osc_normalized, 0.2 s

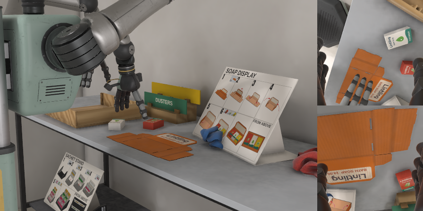R 450 84 118, 19 6 -98, -1 100 6, 126, tips 0 -75 145, 23 74 147, 0 74 147, -23 74 147. L 415 287 210, 0 0 -100, 94 34 -1, 126, tips 0 76 145, 23 -74 147, 0 -74 147, -23 -74 147. Base. Camera -470 -1278 453, 60 78 -19, 79 -61 0

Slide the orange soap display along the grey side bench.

[0.000, -0.010, 0.001, 0.000, 0.000, 0.000, -1.00, 0.000, 0.000, 0.000, 0.000, 0.000, 0.000, 0.000, 0.000, 0.000, 0.000, 0.000, 0.000, 0.000, -0.011, 0.003, 0.000, 0.000, 0.000, -1.00, 0.000, 0.000, 0.000, 0.000, 0.000, 0.000, 0.000, 0.000, 0.000, 0.000, 0.000, 0.000, -0.059, -0.291, 0.012]
